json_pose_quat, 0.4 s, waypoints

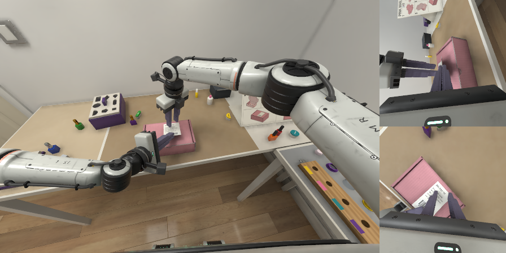R 577 54 903, 12 12 -99, 72 -69 0, 34. L 490 59 904, 80 -41 -44, -50 -5 -87, 0. Base. Head -3 47. Camera 150 -4 1322, 68 -4 -73, -5 -100 0
{"right": {"position": [0.577, 0.054, 0.903], "rotation": [0.035, -0.917, -0.389, -0.078], "gripper": 0.034}, "left": {"position": [0.490, 0.059, 0.904], "rotation": [0.211, -0.538, 0.655, -0.487], "gripper": 0.000}, "base": [0.000, 0.000, 0.000], "head": [-0.054, 0.819]}

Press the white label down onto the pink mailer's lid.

{"right": {"position": [0.576, 0.059, 0.880], "rotation": [0.036, -0.917, -0.389, -0.081]}, "left": {"position": [0.487, 0.058, 0.897], "gripper": 0.015}, "head": [-0.052, 0.820]}
